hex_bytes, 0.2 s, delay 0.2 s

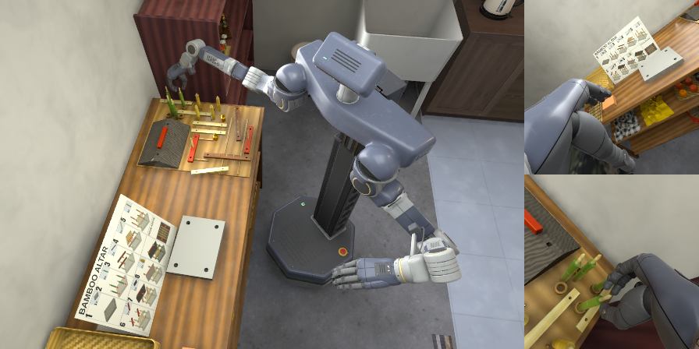R -400 1225 1256, 0 100 0, -99 0 -14, 20, tips 15 29 124, 24 65 125, 6 64 126, -10 40 67, -21 39 60. L 257 978 281, -24 97 2, 97 24 -6, 96, tips 15 12 123, 21 -106 124, 4 -106 125, -13 -107 122, -28 -104 102. Base. Camera 1374, 0 85 53, 100 0 0

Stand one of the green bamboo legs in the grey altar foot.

8037FB897800800800C92800800800800800800800800800800800800800800800800800800800800800000800800800800800800800800800800800800800800800800800800
